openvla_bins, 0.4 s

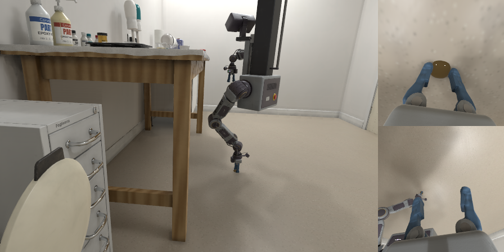R 360 -387 1940, -3 96 28, 65 -19 74, 72. L 347 315 1656, 1 96 28, 8 28 -96, 32. Base. Camera 765, 3 -96 -28

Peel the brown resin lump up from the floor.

128 128 128 128 128 128 255 128 128 128 128 128 128 99 128 128 128
